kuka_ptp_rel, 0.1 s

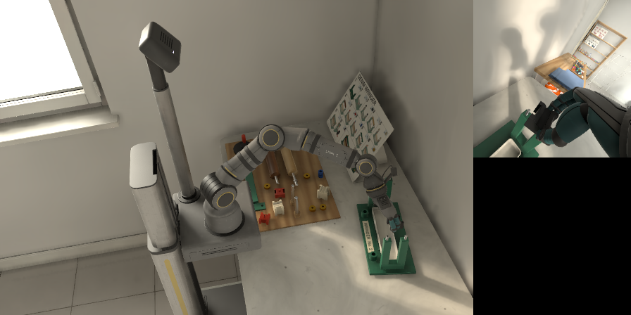R joints -21 51 -56 73 12 47 74, 602 -207 983, 26 1 -97, 3 -100 -1, 31, tips 12 15 104, 18 59 105, 4 59 105. Torso joints 540. Base. Camera 102 -1190 2283, 2 74 -67, 98 -14 -12

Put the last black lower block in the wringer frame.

PTP_REL {A1 0.20, A2 1.06, A3 -0.36, A4 -1.03, A5 -0.04, A6 0.99, A7 1.59}
GRIP(16.4)
